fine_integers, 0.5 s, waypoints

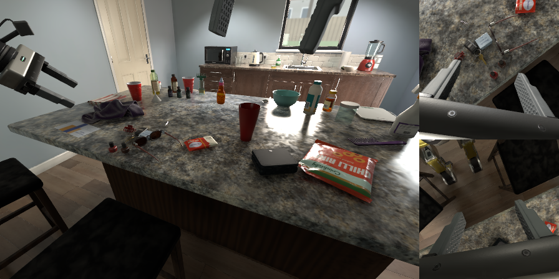R 303 64 369, -16 20 -97, 19 97 17, 73. L 418 581 236, 67 -25 -70, -66 -64 -40, 80. Camera 123 35 358, 80 34 -49, 39 -92 0
30326,6351,36937,-2651,-29363,-2730,7300,41798,58095,23558,-25043,12849,-11714,8000

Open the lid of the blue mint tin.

35288,10001,29461,-6563,-24925,-6531,7300,49665,56800,18922,-27758,8213,-11000,8000
